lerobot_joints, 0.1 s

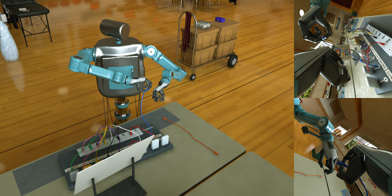R joints 108 15 -110 98 -29 -7 120, 469 158 382, 30 58 -76, 7 78 62, 1, tips 18 34 107, 19 56 108, 6 45 62. L joints 19 51 -13 129 52 -53 -21, 484 229 291, 59 1 -81, -48 81 -34, 9, tips 18 -30 106, 18 -64 108, 7 -44 74. Torso joints 388. Base. Camera 1916 -101 1244, -84 14 -53, 17 99 0
{"right_j1.pos": 107.9, "right_j2.pos": 15.4, "right_j3.pos": -110.4, "right_j4.pos": 98.2, "right_j5.pos": -28.8, "right_j6.pos": -6.9, "right_j7.pos": 119.9, "right_grip.pos": 1, "right_thumb_x.pos": 17.8, "right_thumb_y.pos": 33.9, "right_thumb_z.pos": 106.5, "right_index_x.pos": 19.2, "right_index_y.pos": 55.8, "right_index_z.pos": 107.5, "right_middle_x.pos": 6.4, "right_middle_y.pos": 44.7, "right_middle_z.pos": 62.3, "left_j1.pos": 19.1, "left_j2.pos": 51.5, "left_j3.pos": -12.9, "left_j4.pos": 129.0, "left_j5.pos": 51.6, "left_j6.pos": -53.4, "left_j7.pos": -21.0, "left_grip.pos": 9, "left_thumb_x.pos": 17.8, "left_thumb_y.pos": -30.1, "left_thumb_z.pos": 106.0, "left_index_x.pos": 17.6, "left_index_y.pos": -64.2, "left_index_z.pos": 107.7, "left_middle_x.pos": 6.5, "left_middle_y.pos": -43.6, "left_middle_z.pos": 73.9, "t1.pos": 387.8, "forward.pos": 0.0, "left.pos": 0.0, "turn_left.pos": 0.0}

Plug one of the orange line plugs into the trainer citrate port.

{"right_j1.pos": 117.7, "right_j2.pos": 10.3, "right_j3.pos": -123.5, "right_j4.pos": 104.7, "right_j5.pos": -23.2, "right_j6.pos": -19.1, "right_j7.pos": 117.4, "right_grip.pos": 0, "right_thumb_x.pos": 18.8, "right_thumb_y.pos": 47.9, "right_thumb_z.pos": 99.5, "right_index_x.pos": 21.2, "right_index_y.pos": 42.8, "right_index_z.pos": 99.5, "right_middle_x.pos": 6.5, "right_middle_y.pos": 45.0, "right_middle_z.pos": 62.8, "left_j1.pos": 14.9, "left_j2.pos": 54.2, "left_j3.pos": -6.2, "left_j4.pos": 127.2, "left_j5.pos": 56.1, "left_j6.pos": -53.2, "left_j7.pos": -15.3, "left_grip.pos": 9, "left_thumb_x.pos": 17.8, "left_thumb_y.pos": -30.0, "left_thumb_z.pos": 106.0, "left_index_x.pos": 17.5, "left_index_y.pos": -63.7, "left_index_z.pos": 107.6, "left_middle_x.pos": 6.5, "left_middle_y.pos": -43.6, "left_middle_z.pos": 73.6, "t1.pos": 387.7, "forward.pos": -0.1, "left.pos": 0.1, "turn_left.pos": 0.0}
